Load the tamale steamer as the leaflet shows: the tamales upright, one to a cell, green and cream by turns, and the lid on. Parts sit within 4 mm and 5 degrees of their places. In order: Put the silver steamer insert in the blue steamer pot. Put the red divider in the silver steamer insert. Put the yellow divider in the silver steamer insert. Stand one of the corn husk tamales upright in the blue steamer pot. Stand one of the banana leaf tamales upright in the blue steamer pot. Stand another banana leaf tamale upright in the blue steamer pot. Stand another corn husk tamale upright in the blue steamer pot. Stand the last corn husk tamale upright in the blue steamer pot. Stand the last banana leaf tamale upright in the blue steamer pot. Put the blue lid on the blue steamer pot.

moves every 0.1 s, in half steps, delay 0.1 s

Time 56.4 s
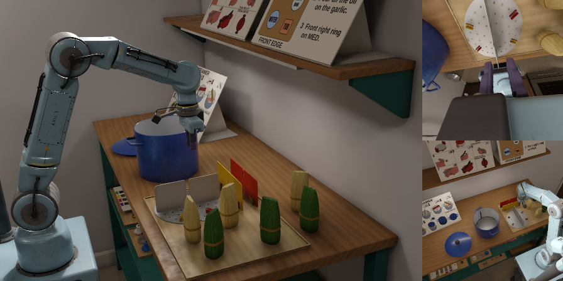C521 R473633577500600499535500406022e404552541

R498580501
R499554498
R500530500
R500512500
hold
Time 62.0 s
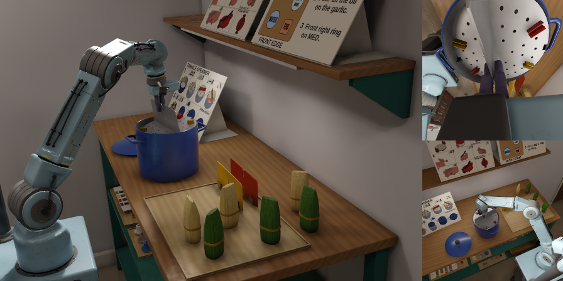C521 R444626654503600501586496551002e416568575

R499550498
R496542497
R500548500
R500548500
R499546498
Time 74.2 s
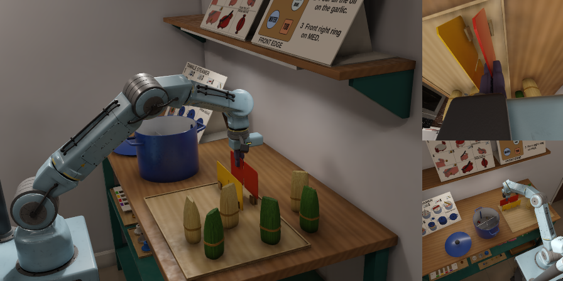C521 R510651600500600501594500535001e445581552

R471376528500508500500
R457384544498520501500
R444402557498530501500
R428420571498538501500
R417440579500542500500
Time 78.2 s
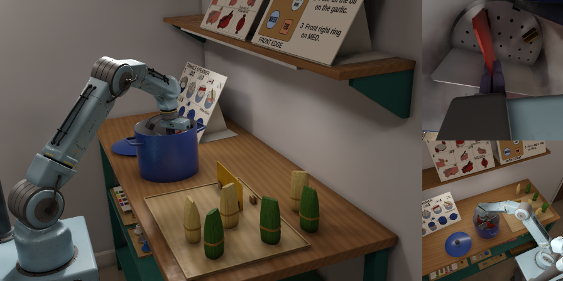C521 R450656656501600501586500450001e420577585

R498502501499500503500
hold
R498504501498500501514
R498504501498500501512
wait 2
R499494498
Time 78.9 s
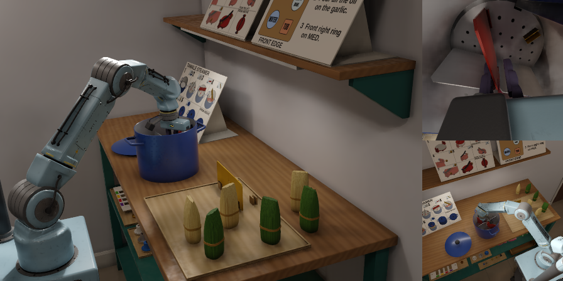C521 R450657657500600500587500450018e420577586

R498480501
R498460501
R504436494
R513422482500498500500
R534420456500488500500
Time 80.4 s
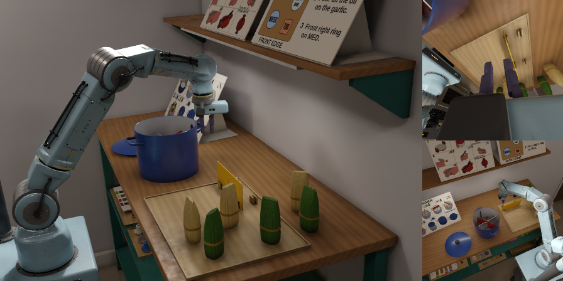C521 R487633607500600501598500522018e429566551

R549560433499478498500
R530562458
R513554480500498500500
R504536494
R501518497
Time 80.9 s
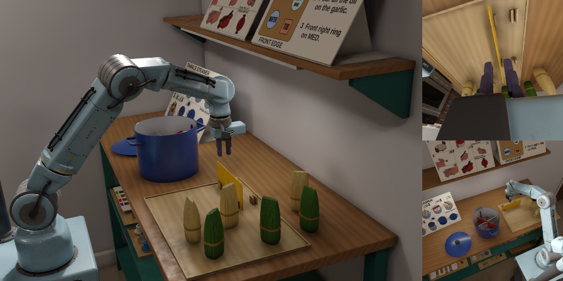C521 R496647594499600500594501535018e435570546

hold
R500502500
hold
hold
R504518503500500500505
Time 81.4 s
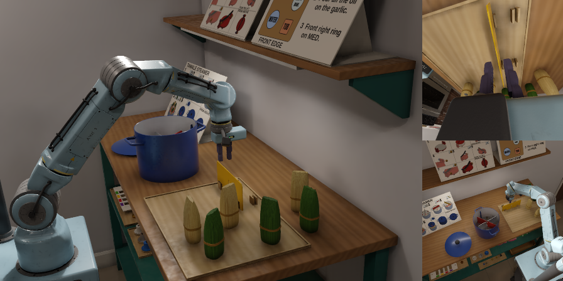C521 R496649594500600500594500535018e436571546

R507540505
R506556504e525522501
R503560501499500498497e524522499
R504548500
R504530503
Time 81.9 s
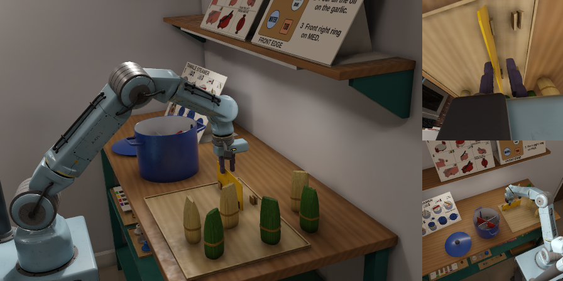C521 R498661594500600500594500535020e440575547

R503512501
hold
R500500500
hold
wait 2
R500500500500500500480
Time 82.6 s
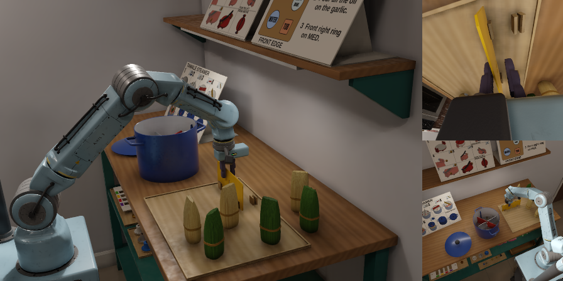C521 R498664595500600500594500535020e442577547

hold
hold
hold
hold
hold
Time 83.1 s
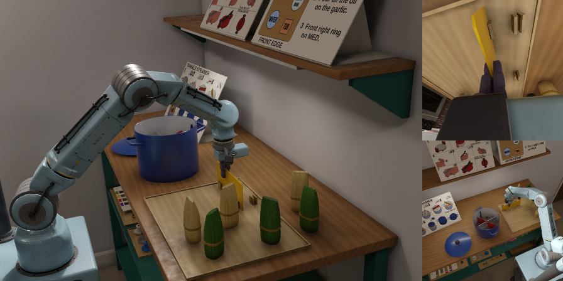C521 R498664595500600500594500535002e442577547

hold
hold
R500488500
R500468500
R501440502
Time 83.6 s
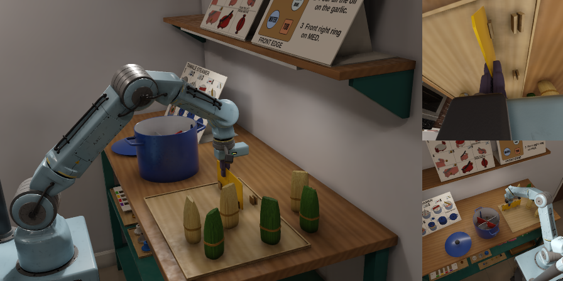C521 R498661595500600500594500535001e441576547

R499410503
R494388510500504500500
R485382519500512500500
R476384532500530500500
R467394546498554501500
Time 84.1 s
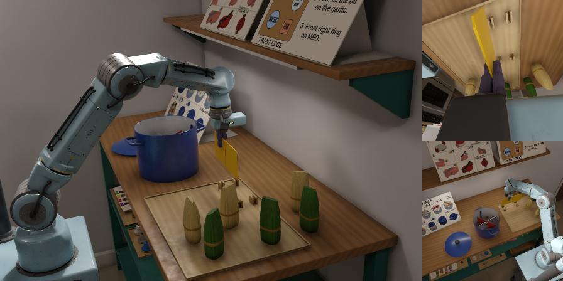C521 R496635598501600500596499528001e434569547

R460416554499570503500
R455436558499576503500
R452452560498578501500
R451468563498578501500
R452478564500578500500
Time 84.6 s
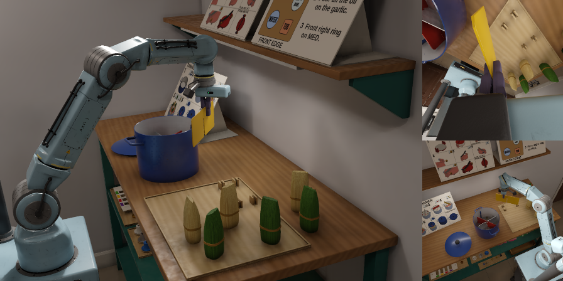C521 R484616613500600500592500461001e424565557

R450484565500578500500
R448490566498576501500
R446496567498576501500
R441500574500576500500
R435500581500576500500
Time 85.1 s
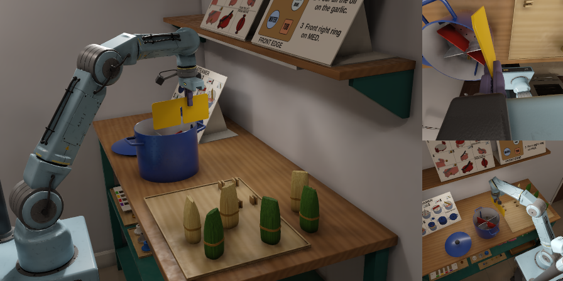C521 R467613633500600500535500406001e415565571

R439502580500562500500
R445506570500542500500
R460508549501524502500
R477508529
R492510511
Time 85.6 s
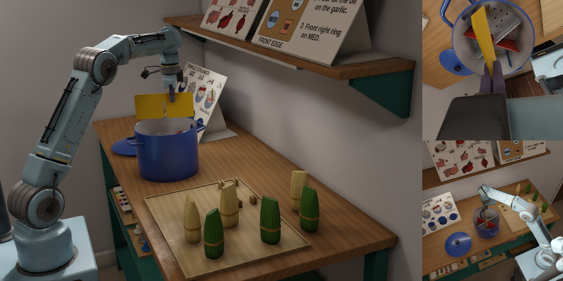C521 R455614649500600500500500400001e410568580

R497508504
R500504500
hold
hold
hold
R498516501
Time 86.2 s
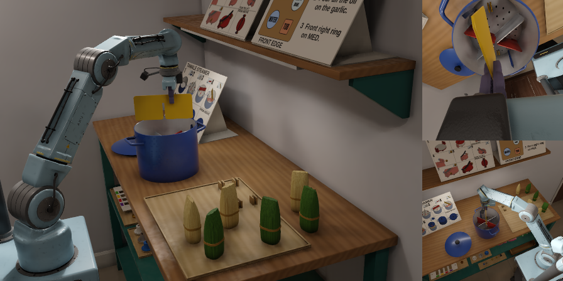C521 R454616650500600501500501400001e410568581

R498534501
R498544501500502500500
R499548498
R499550498e510502497
R500550500
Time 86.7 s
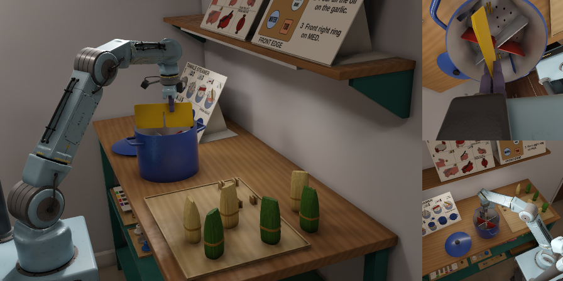C521 R454626650500600501500501400001e411568580

R500550500
R497548499
R499548498
R499550498
R500550500
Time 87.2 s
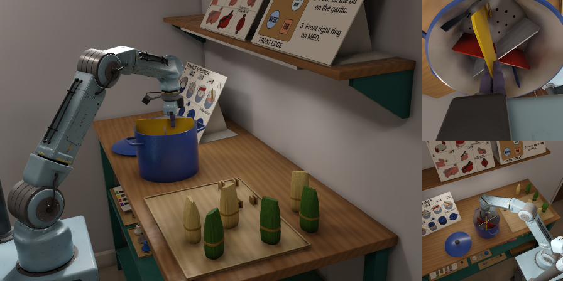C521 R454639650500600501500501400001e413570581

R500548500
R500548500
R499546498
R499536498
R499524498
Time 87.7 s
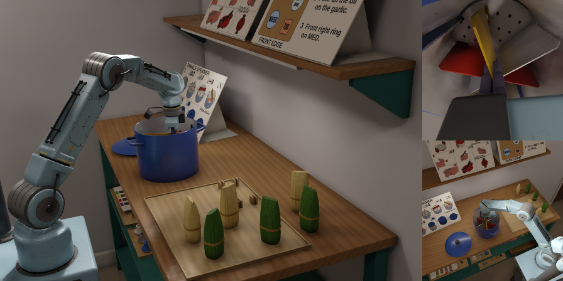C521 R454653650500600501500501400001e416573584

R500516500
R500512500
R500506500
hold
hold
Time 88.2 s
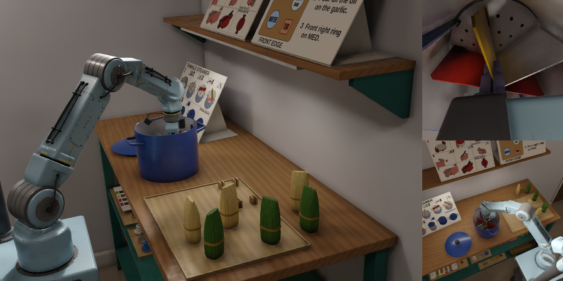C521 R454656650501600501500501400001e416574585

R500500500500500500500
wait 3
R500500500500500500514
R500500500500500500512
hold
hold
R501494502
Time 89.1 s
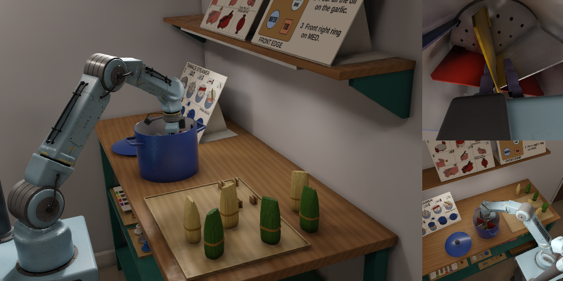C521 R454656650501600501500501400018e416573584

R500478504499500503500
R501456502
R504432491
R513418471500498500500
R524416441500492500500
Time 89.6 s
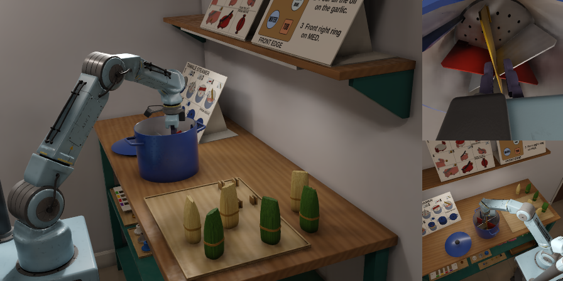C521 R455645649499600500500500400018e414570580

R534428416500486500500
R541446399500482500500
R543464394500478500500
R547474387500474500500
R548480385500472500500
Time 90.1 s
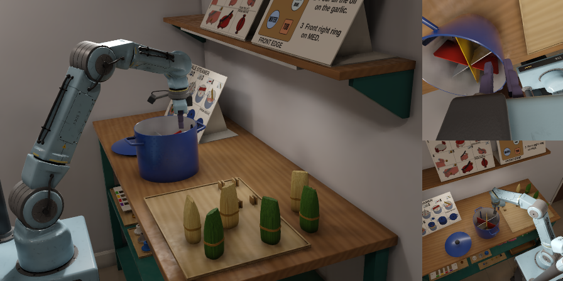C521 R464630627500600501514501401018e412561566

R548488382500470500500
R546492386499470498500
R546494386497470499500
R546498386498470501500
R547500387500472500500
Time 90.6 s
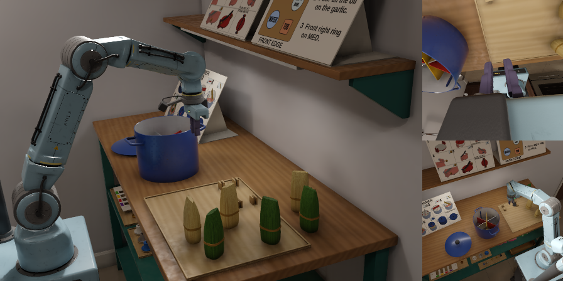C521 R477626595500600500541500409018e412556550

R548500385500474500500
R548500385499476498500
R547504387499478498500
R543508394500482500500
R537514408500488500500
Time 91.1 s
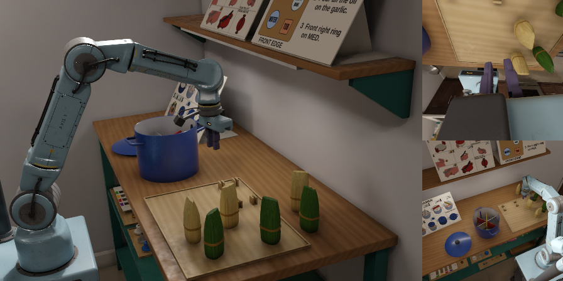C521 R490626563500600500562500421018e415556539

R526520436
R514520462
R507518483
R502510495
R500504500
